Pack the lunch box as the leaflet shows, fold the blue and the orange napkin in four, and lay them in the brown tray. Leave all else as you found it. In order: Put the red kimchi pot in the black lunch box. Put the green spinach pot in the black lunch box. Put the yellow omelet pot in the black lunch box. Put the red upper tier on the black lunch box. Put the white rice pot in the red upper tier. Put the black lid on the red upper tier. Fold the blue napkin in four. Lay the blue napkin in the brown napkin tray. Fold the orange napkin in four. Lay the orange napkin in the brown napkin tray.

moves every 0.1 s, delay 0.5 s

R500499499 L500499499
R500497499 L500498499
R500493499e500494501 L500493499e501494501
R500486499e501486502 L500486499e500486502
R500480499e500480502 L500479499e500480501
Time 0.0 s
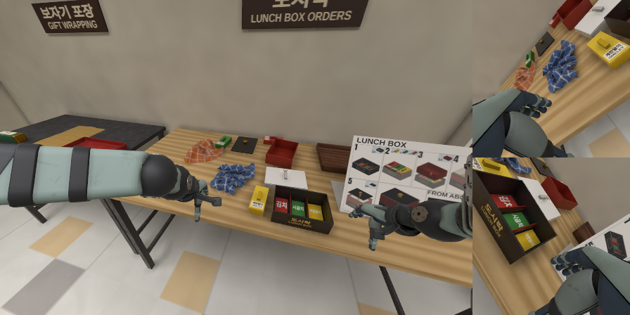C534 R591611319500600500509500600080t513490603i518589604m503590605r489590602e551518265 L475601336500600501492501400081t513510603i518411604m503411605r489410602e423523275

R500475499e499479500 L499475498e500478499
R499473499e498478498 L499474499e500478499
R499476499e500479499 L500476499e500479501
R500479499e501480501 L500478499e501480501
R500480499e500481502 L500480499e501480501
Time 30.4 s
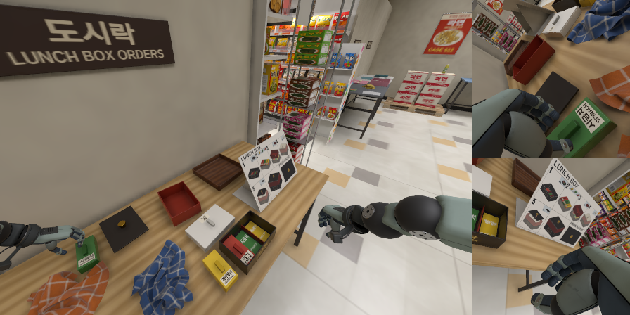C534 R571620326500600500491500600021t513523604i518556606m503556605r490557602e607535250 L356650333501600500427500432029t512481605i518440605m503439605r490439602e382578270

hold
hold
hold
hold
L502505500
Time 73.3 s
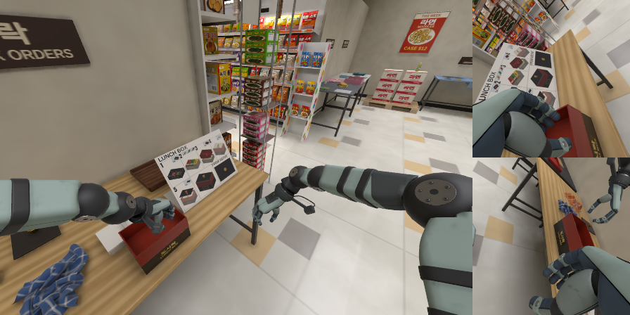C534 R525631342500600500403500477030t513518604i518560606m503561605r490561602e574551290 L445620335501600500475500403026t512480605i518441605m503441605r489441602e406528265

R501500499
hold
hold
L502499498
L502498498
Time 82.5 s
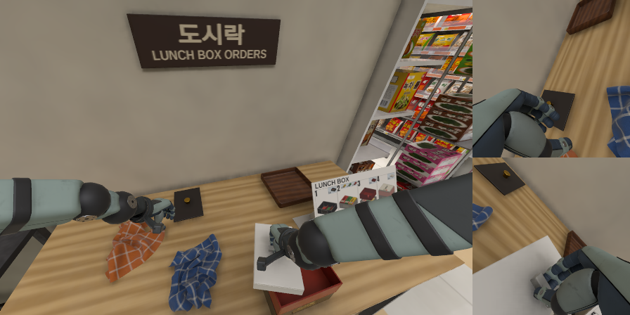C534 R531627314500600499506501600007t514530603i517550606m503549605r489546602e559522270 L445620335500600500475500403026t512480605i518441605m503441605r489441602e407528266

R505498482500532500500e483504500
R504499482500532500500e494508510
R505499482499531500500t499533482i500479489e499509512
R505499485499527500500e498507508
R503498488500520500500e498504504
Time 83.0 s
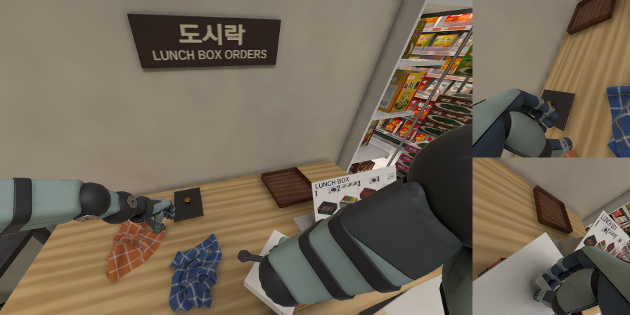C534 R533627305500600499561501579008t513528604i517549605m503548605r489547602e541520267 L445620335501600500475500403026t512480605i518441605m503441605r489441602e407528266

R502498491500513500500e499503502
hold
hold
hold
R506500504
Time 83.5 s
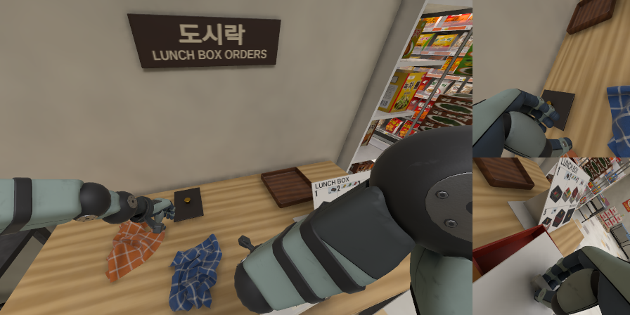C534 R535627297499600499594501535008t512528604i517549605m503548605r489548602e539524270 L445620335500600500475500403026t512480605i518441605m503441605r489441602e407528266

R511501510500499500500
R516502515
R520502518500498500500
R522502520
R521503520501498500500
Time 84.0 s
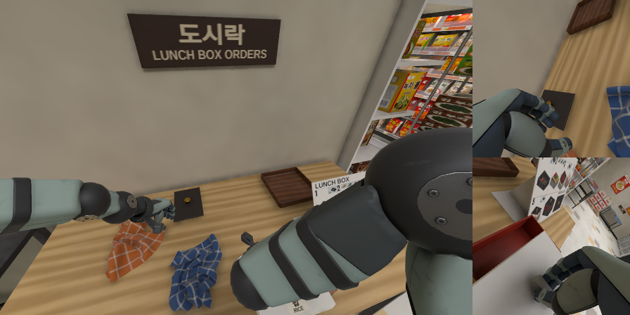C534 R535627296499600499596501528008t511528604i517549605m503548605r489548602e539524271 L445620335501600500475500403026t512480605i518441605m503441605r489441602e407528266

R518503517501498500500
R514503514
R509505508t501533483i500479490
R504508502
R501512499
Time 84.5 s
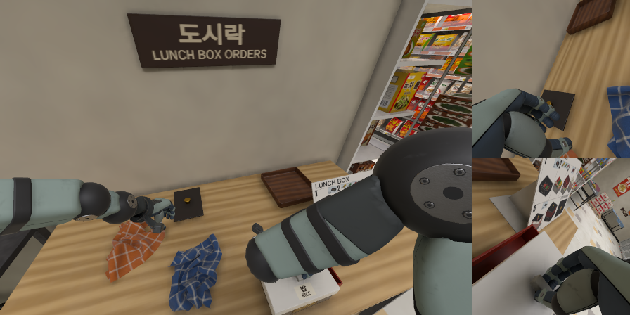C534 R544629305499600499595501530008t511528604i517549605m503548605r489548602e545526275 L445620335501600500475500403026t512480605i518441605m503441605r489441602e407528266

R501516499
R501520499
R501521498
R501519498
R500515499
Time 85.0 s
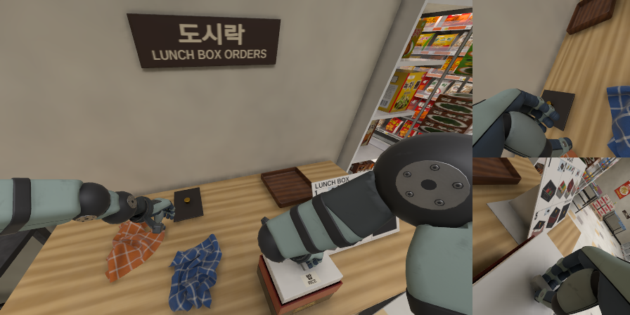C534 R549633310499600500595501531008t511528604i517549605m503548605r489548602e546529279 L445620335501600500475500403026t512480605i518441605m503441605r489441602e407528266

R500510499
R501505498
R501501498
hold
R501500499t502533482i499480490
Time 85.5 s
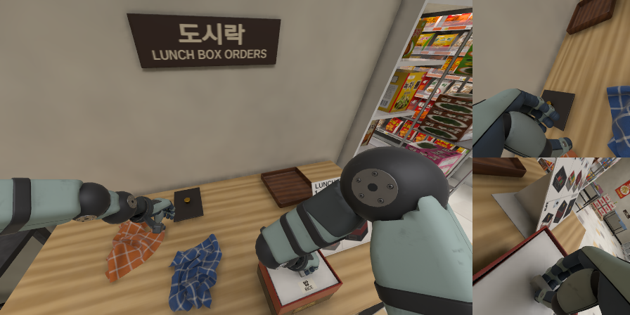C534 R550644310500600500595500531008t511528604i517548605m503548605r489548602e543537285 L445620335501600500475500403026t512480605i518441605m503441605r489441602e407528266

hold
R501501499t501526488i499485493m500492496r501496498 Lt500501500i500499500m500499500r500499500
Rt499509497i498494498m500497499r500499500 Lt500505500i500496500m500496500r500496500
Rt499500500i498500500m500501500r500501500 Lt500508500i500492500m500492500r500492500
Rt499500500i500501500 Lt500509500i500491500m500491500r500491500
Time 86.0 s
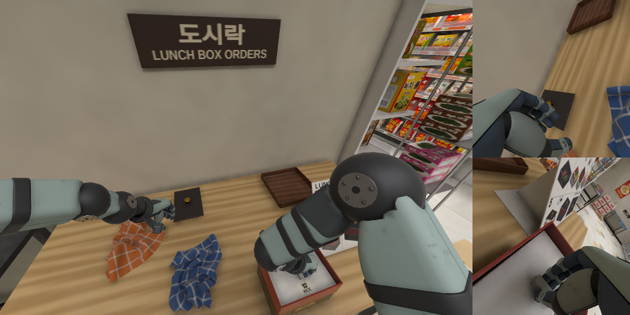C534 R550647310500600500595500531008t512528604i517548605m503548605r489548602e543539286 L445620335501600500475500403026t512480605i518441605m503441605r489441602e407528266

Rt499500500i500502500m500501500r500501500
Rm500501500r500502500
Rt500498499i500504500m500503500r500503500
Rt500495499i500507500m500506500r500507500
Rt500495500i500508500
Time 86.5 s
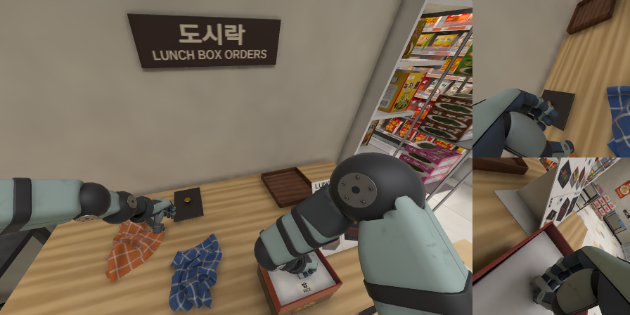C534 R550647311500600500595500531011t512525605i517549605m503549605r489549602e543539286 L445620335501600500475500403039t512486605i518434605m503434605r489434603e407528266

Rt501497500i500508500
R501499499t501500501i501506501m500502501 L501500500
R501490499500499500500i501504501m501502501 L500504508501498500500
R501480499500498500500t501505500i501500500m501500500 L499509518502496500500
R504473501500494500500t500501500i500497500 L498515528502494500500
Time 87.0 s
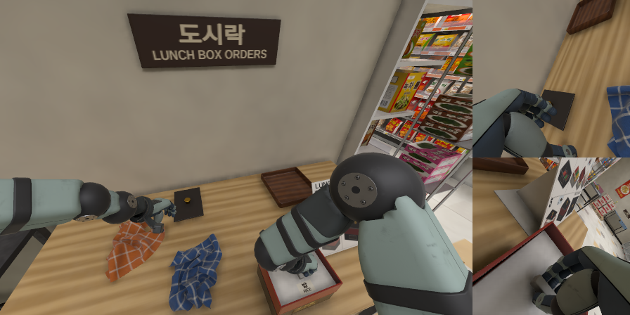C534 R550647311500600500595500531019t512522604i517554605m503554605r489555602e543539286 L445620335501600500475500403046t512490605i518431605m503431605r489431602e407528266

R507471504500488500500 L498518537503492500500
R512475507500480500500 L497521541504491501500
R516482509500474500500e531484485 L497522542504491501500
R517486511500470500500e540489487 L497522542504491500500
R518487512500469500500m499500500 L498521543504491500500
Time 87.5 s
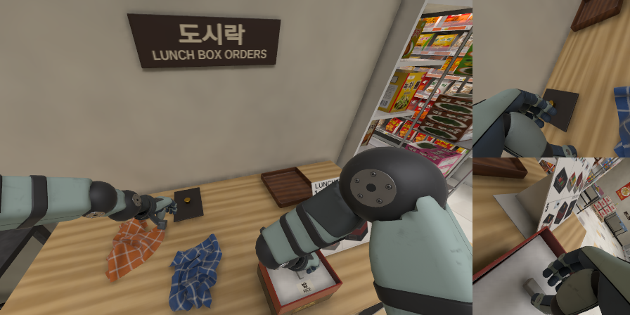C534 R550640311500600500593500536021t513524604i518558605m504556605r489556602e545533282 L444624343501600502480502402046t512490605i518431605m503431605r489431602e410530273

R518486511501469500500 L497521543504491500500
R518486511501469500500 L496521542505491500500
R518486511500468500500 L496521542505491501500
R518487511500468500500 L497521542504491501500
R517487511501469500500 L497522541504491500500
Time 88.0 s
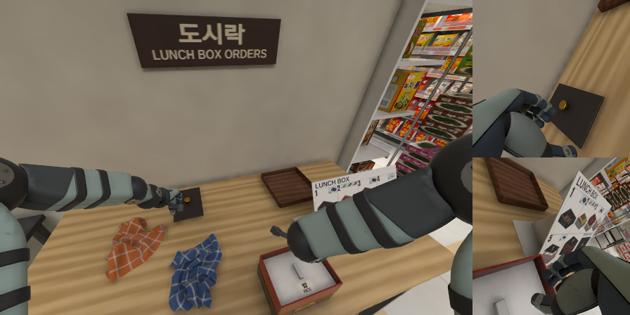C534 R558629316500600499566501575021t513523604i518557605m504556605r489556602e563524272 L443636367500600508497508400046t512490605i518431605m503431605r489431602e419542291

R516488510501472499500 L497522537504492500500
R512491507500478499500 L496519527503494500500
R507493504500485500500 L496514517502496500500
R502496501500493500500 L497507508
hold
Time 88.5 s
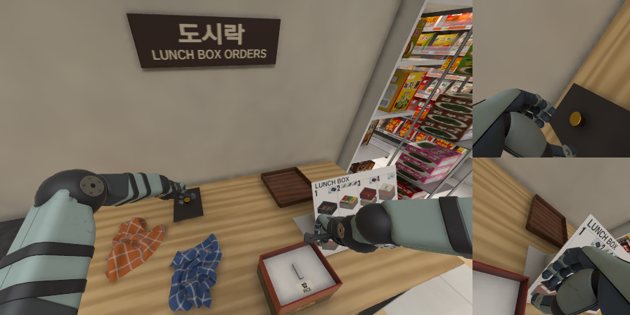C534 R566623323499600500514500599021t513523604i518557605m503556605r489556602e594528256 L441648391498599514514514402046t512490605i518431605m503431605r489431602e431561305

R499499499
hold
hold
hold
L499499499
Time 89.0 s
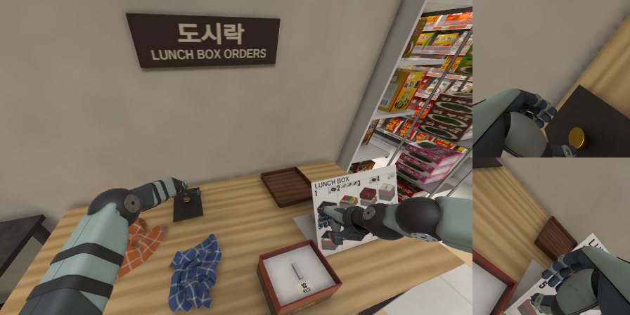C534 R570620325500600500491500600021t513523604i518557605m503556605r489556602e603532250 L440655400497599516520517403046t512490605i518431605m503431605r489431602e437574308

R499499498 L498499499
hold
R499499499
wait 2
L500505500
L500512501
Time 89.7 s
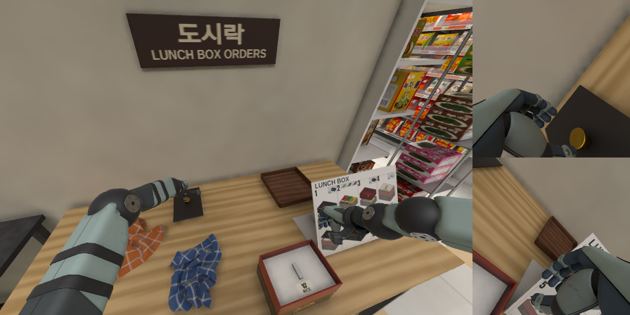C534 R570620325500600500491500600021t513523604i518557605m503556605r489556602e602532250 L440654400497599517520517403046t512490605i518431605m503431605r489431602e437574308

L499517501
L499519501
L500518500501500501500
L500514499
L500510498
L499507498
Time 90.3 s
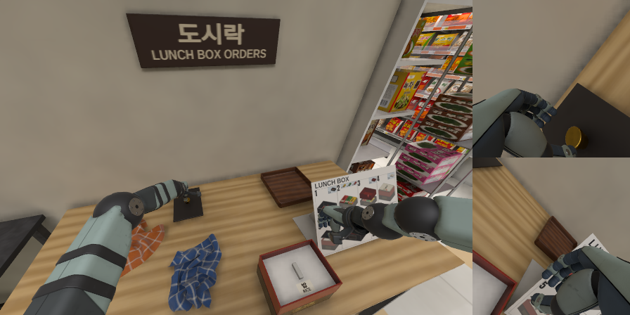C534 R570620325500600500491500600021t513523604i518557605m503556605r489556602e602532250 L440659401497599517520517403046t512490605i518431605m503431605r489431602e438579308

hold
hold
hold
Lt500498500i500502500m500502500r500502500
Lt500494500i500505500m500505500r500505500
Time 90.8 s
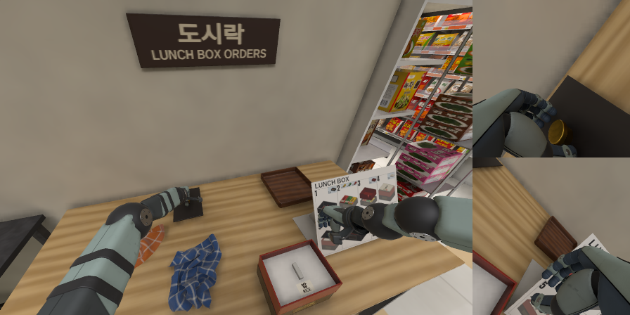C534 R570620325500600500491500600021t513523604i518557605m503556605r489556602e602532250 L440666402496598517520518404046t512490605i518431605m503431605r489431602e440587309

hold
Li500505500m500505500r500505500
Lt500496500i500505500m500505500r500506500
Lt500496500i500505500m500505500r500506500
Lt500496500i500505500m500505500r500506500
Lt500496500i500505500m500505500r500506500
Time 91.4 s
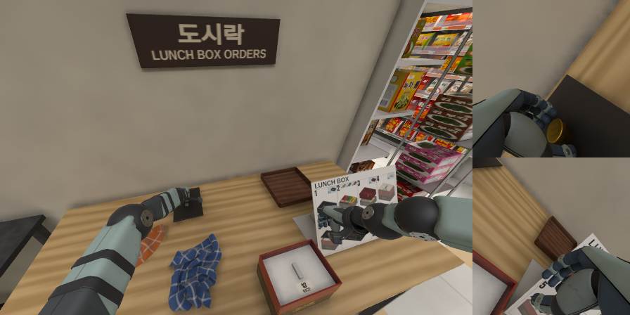C534 R570620325500600500491500600021t513523604i518557605m503556605r489556602e602532251 L440667402496598517520518404039t512486605i518435605m503435605r489434603e440587309

Lt500496500i500505500m500505500r500506500
Lt500495500i500505500m500505500r500506500
Lt500495500i500505500m500505500r500506500
Lt500499500i500501500m500501500
Lt501494499i500503499m501501499
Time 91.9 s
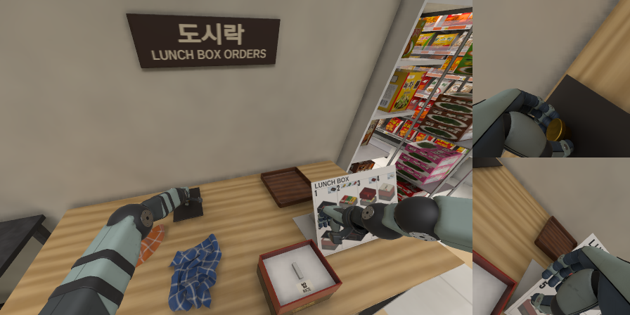C534 R570620325500600500491500600021t513523604i518557605m503556605r489556602e602532251 L440667402496598517520518404027t512482605i518442605m503442605r489443603e440587309

Lt501489497i500506498m501502498
Lt501486496i500508497m500504498
L499494499
L500486499t501487497i499509498m500506499r500501500
L499472499i499509498
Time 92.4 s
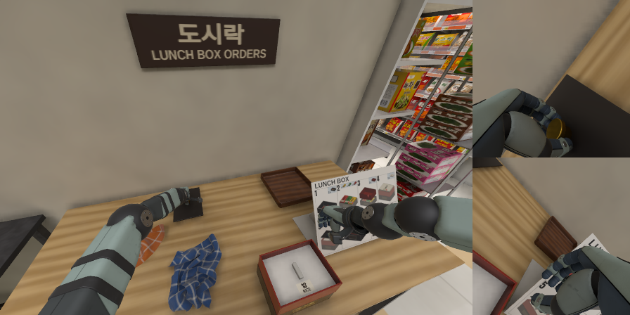C534 R570620325500600500491500600021t513523604i518557605m503556605r489556602e602532250 L440667402496598517520518404022t512480605i518445606m503445606r489451603e440587309

L500460498
L500450499
L501446499
L503450496499502499500
L508456491499504499500
L518469482500509500500e490470490
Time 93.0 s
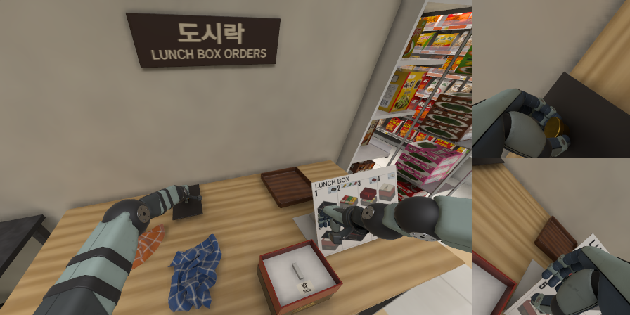C534 R570620325500600500491500600021t513523604i518557605m503556605r489556602e602532250 L439659401496598517520518404017t512476604i518446606m503448605r489452603e438577308

L527482473500514500500
L534492467500517500500
L538496464500519500500
L540498463500520499500
L539499463500520499500
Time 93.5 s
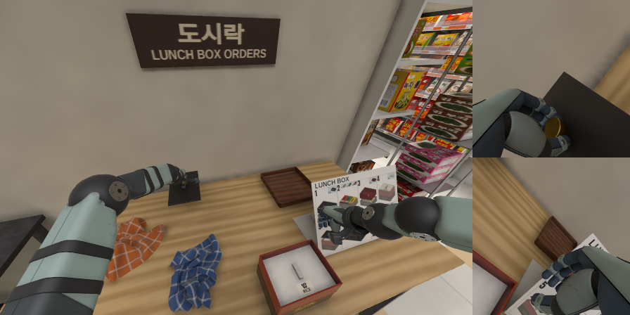C534 R570620325500600500491500600021t513523604i518557605m503556605r489556602e602532250 L442634399497598517516517403017t512477604i518446605m503448606r489452603e434557303

L539499463500520499500
L539498463500520499500
L539498463500520500500
L539498463500520500500
L540498463500520499500
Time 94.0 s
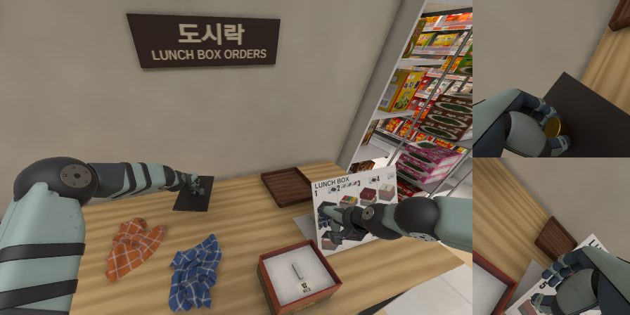C534 R570620325500600500491500600021t513523604i518557605m503556605r489556602e602532250 L462632381503598518482518403017t512477604i518446605m503448606r489452603e429545297

L540498463499520499500
L539498464499520500500e507499501
L539498464500520500500
L538499463500520499500
L539498463500520499500
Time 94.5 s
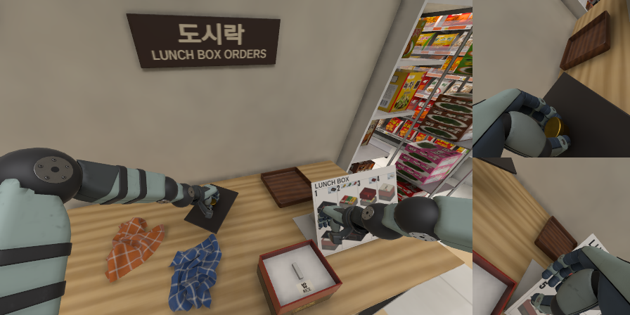C534 R570620325500600500491500600021t513523604i518557605m503556605r489556602e602532250 L483632361509598516448518417017t512477604i518446605m503448606r489452603e431540294

L539498463500520500500
L539498463500519500500
L538499464500519499500
L536499466500518499500
L529498472500515500500
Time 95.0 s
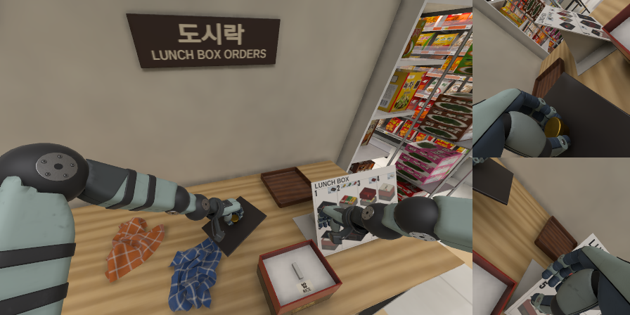C534 R570620325500600500491500600021t513523604i518557605m503556605r489556602e602532251 L504632341514598511421518442017t512477604i518446605m503448606r489452603e436539295

L520498480500511500500
L510498489500506499500
L502499496
hold
hold
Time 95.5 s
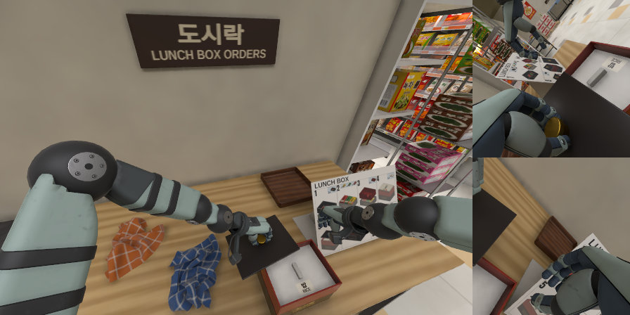C534 R570620325500600500491500600021t513523604i518557605m503556605r489556602e602532251 L525631322517598505405518473017t512477604i518446605m503448606r489452603e448539296

L505500497500500501500t502489497i499509497m500504498
L512501494
L518502491499499502500
L522503490499499502500
L524503489500499502500
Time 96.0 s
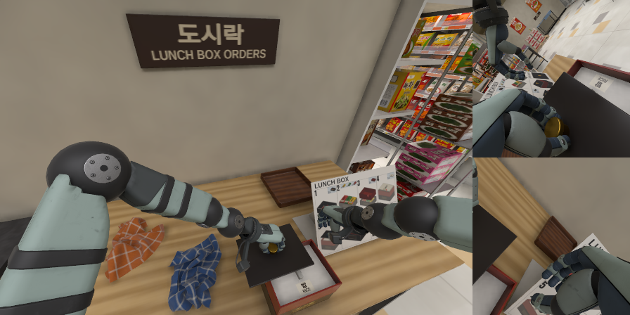C534 R570620325500600500491500600021t513523604i518557605m503556605r489556602e602532251 L529631318518598504404518480017t512477604i518446605m503448606r489452603e449539296

L523504488500499503500
L522504489499499503500
L520504490
L514504492500500501500
L507504496
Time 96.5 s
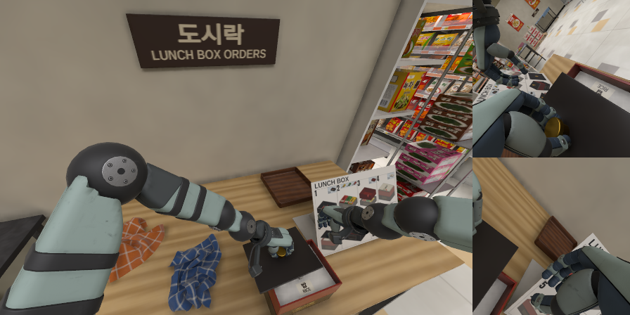C534 R570620325500600500491500600021t513523604i518557605m503556605r489556602e602532251 L538633314515599503403515479017t513477604i517447605m503448605r489452603e460540295

L502505498
L500506498
L499505499
L499505499
hold
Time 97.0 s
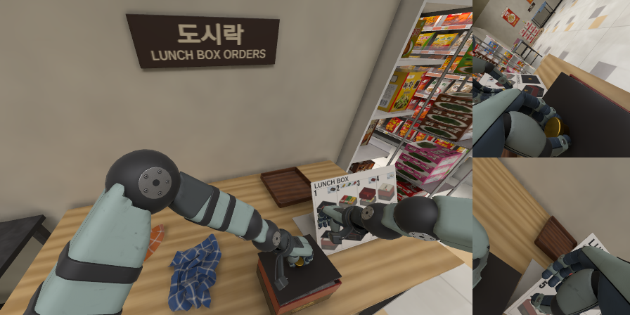C534 R570620325500600500491500600021t513523604i518557605m503556605r489556602e602532251 L548636310510599502403511478017t513477604i517447605m503448605r489452603e469542293

hold
hold
L498502500
Rt500498500i500501500m500502500r500502500 L498502500500499500500t500492498i500506498m501502499
Rt500495500i500505500m500506500r500506500 Lt500497500i500502500m500501500
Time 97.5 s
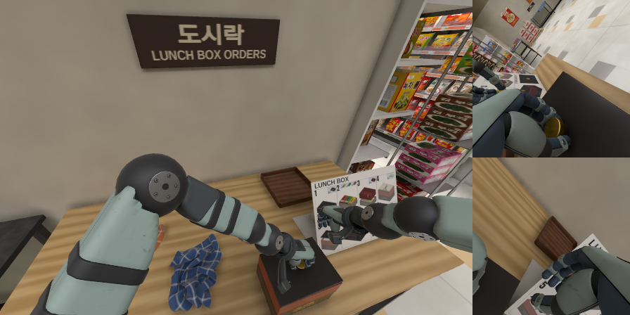C534 R570620326500600500491500600021t513523604i518557605m503556605r489556602e602532251 L549638309511599503403511478017t513477604i517447605m503448605r489452603e471544294

Rt500493500i500507500m500508500r500507500 Lt500501500i499500500m499500500
Li500499500m500499500r500499500
Lt500502500r500498500
Li500499500m500498500
L498502499t499504501i500497500m500497500r500496500
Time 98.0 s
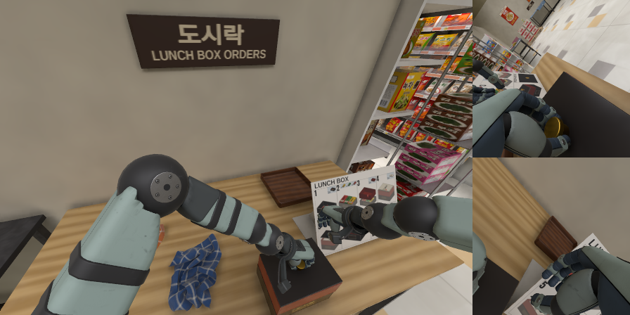C534 R570620326500600500491500600024t512521605i518558605m503558605r489558602e602532251 L549639310510599502403510477017t513477604i518446605m503448605r489452603e471544294

Lt499509501i500492500m500491500r500492500
Lt499514501i500489500m500488500r500489500
Lt499517500r500486500
Lt499517500
Lt499515500i500499500
R498500500 L497502498t499512500
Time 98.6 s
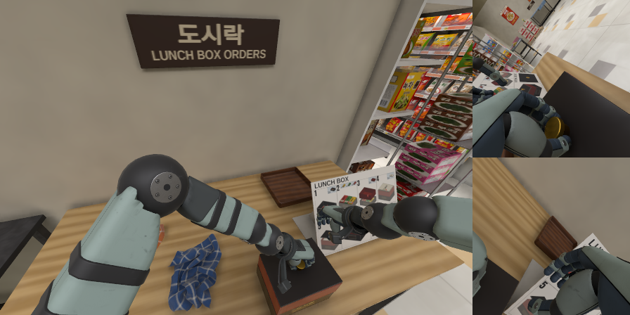C534 R570620326500600500491500600036t512515604i518564605m503564605r489564602e602532251 L549639310510599502403511477021t513478604i518443605m503445605r489448602e471544294

R494502508 L497494499t499510500
R490506518 L496483500500499500500t499507500
R484510528 L491475507500495499500t500497501
R480513535500499500500 L485475514499491500500t501491501m501500500
R480514535 L477483523499484501500t501490500e483489497
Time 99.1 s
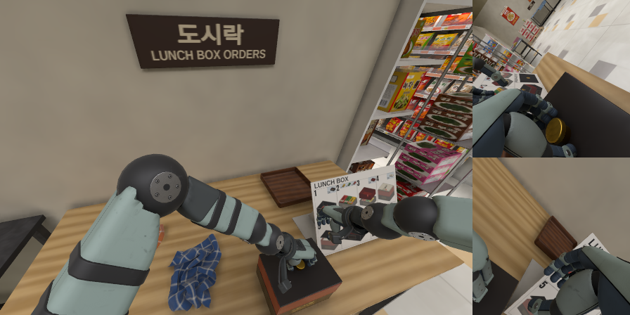C534 R570620326500600500491500600036t512515604i518564605m503564605r489564602e602532251 L549639310510599502403511477045t513491604i518433605m503434605r489433603e471543294

R483512530 L471492531499478502500
R490508519501500500500 L467497535498475502500
R495504508 L466498536498475502500
R498501501 L466499535498475503500
L465500536498474503500
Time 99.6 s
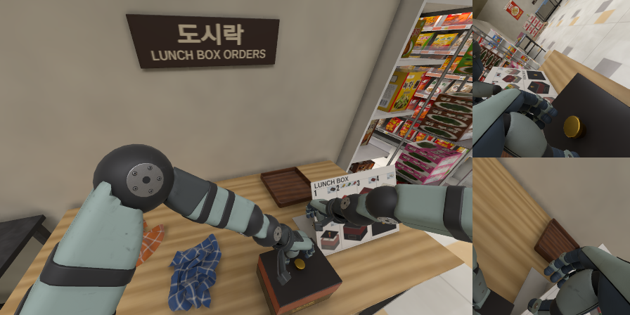C534 R563625339500600499490501600036t512515604i518564605m503564605r489564602e592534268 L544629314510599502406510468047t512493605i518434605m503434605r489433603e464536291

L466500537499474502500
L465501537499474502500
L467502535498476502500
L470506532498478502500
L477517524499483502500
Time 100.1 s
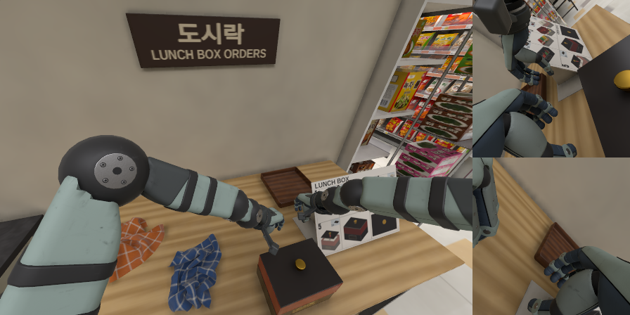C534 R560629347500600500490500600036t512515604i518564605m503564605r489564602e589537273 L527628334505600502430505428042t513488604i518434605m504434605r489433603e459534291

L485529514500489502500
L492539506
L498543501
L499538498
L499527498
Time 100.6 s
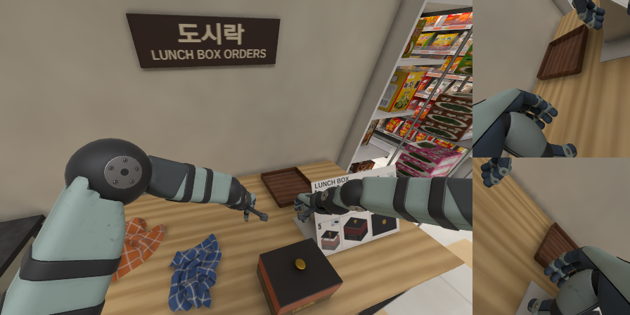C534 R560629347500600500490500600036t512515604i518564605m503564605r489564602e589537273 L510630353501600500469500405042t513488604i518434605m504434605r489433603e460539294

L499514498
hold
hold
hold
hold
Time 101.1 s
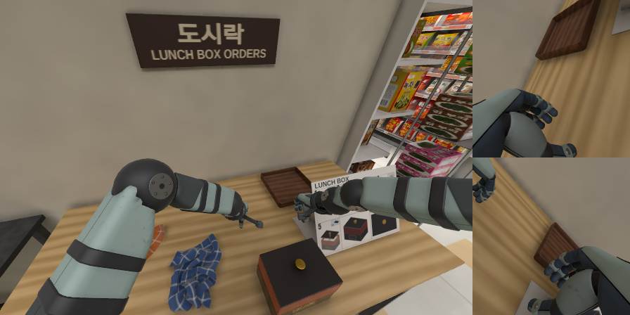C534 R560629346500600500490500600036t512515604i518564605m503564605r489564602e589537272 L508650356499600499475499403042t513488604i518434605m504434605r489433603e464552300

B493502505
B482505514
B470507525
B459510534
B449512540
B443513545
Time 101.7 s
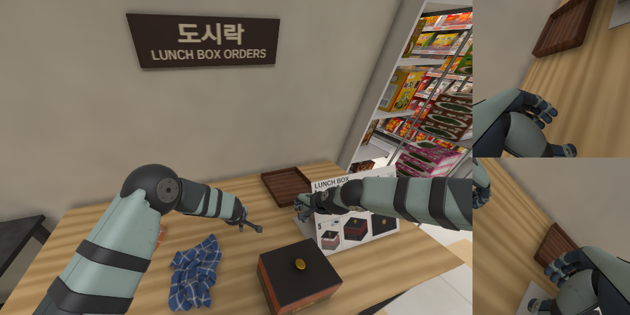C534 R560629346500600500490500600036t512515604i518564605m503564605r489564602e588537272 L508653356499600500475500403042t513488604i518434605m504434605r489433603e464553300

B439514549
B438514550
B440513548
B445512544
B452511539
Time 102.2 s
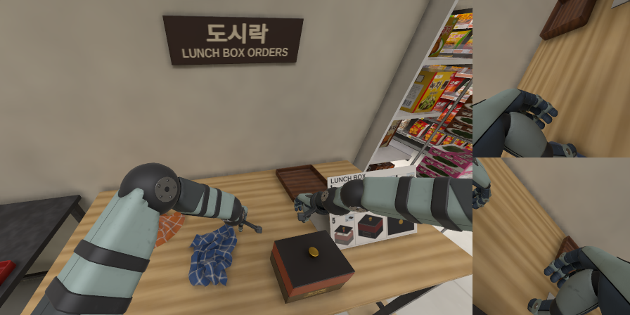C534 R560628346500600500490500600036t512515604i518564605m503564605r489564602e587536270 L508652355500600500475500403042t513488604i518434605m504434605r489433603e462552296

B462509531
B473507522
B486504512
hold
hold
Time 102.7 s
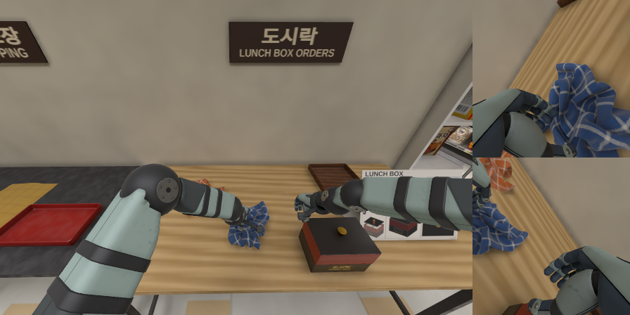C534 R560628347500600500490500600036t512515604i518564605m503564605r489564602e588537273 L508652356500600500475500403042t513488604i518434605m504434605r489433603e463553299

hold
hold
hold
hold
hold
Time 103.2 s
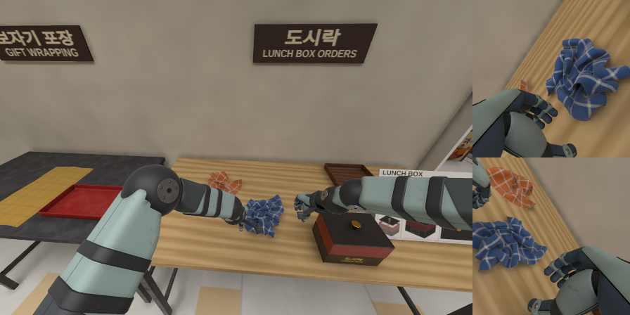C534 R560629347500600500490500600036t512515604i518564605m503564605r489564602e589537274 L508653357500600500475500403042t513488604i518434605m504434605r489433603e465554302

hold
hold
hold
L507503502r500502500
L516508506500501500500t500496500i500503500m500501500
